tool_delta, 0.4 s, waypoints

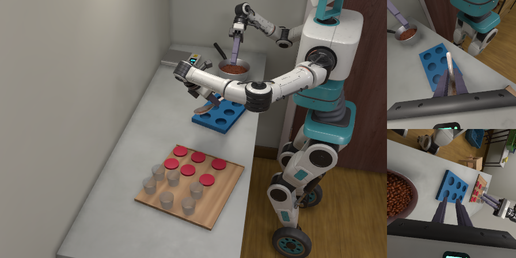R 198 924 1648, -18 70 -69, -15 -71 -68, 27. L 97 931 1330, 49 78 39, 61 2 -80, 18. Base. Camera 1091, 1 63 78, 100 -1 0

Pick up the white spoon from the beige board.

R540535519455532524500 L574464553492514515495 B500500500
